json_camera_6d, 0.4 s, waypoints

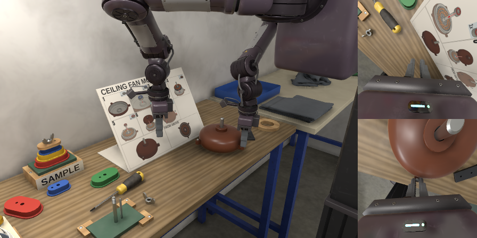R 242 89 1097, -1 91 41, 32 -39 86, 8. L -66 44 992, -1 91 41, -16 -41 90, 13. Base. Camera 577, 1 -91 -41
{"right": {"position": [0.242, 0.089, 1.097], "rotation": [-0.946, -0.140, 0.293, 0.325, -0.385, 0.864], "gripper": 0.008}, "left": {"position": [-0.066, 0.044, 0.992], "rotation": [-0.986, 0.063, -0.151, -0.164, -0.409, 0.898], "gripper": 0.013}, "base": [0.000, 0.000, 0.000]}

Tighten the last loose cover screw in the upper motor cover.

{"right": {"position": [0.242, 0.089, 1.097], "rotation": [-0.798, -0.254, 0.546, 0.602, -0.316, 0.733], "gripper": 0.000}, "left": {"position": [-0.067, 0.043, 0.992], "rotation": [-0.986, 0.063, -0.152, -0.164, -0.410, 0.897], "gripper": 0.013}, "base": [0.000, 0.000, 0.000]}
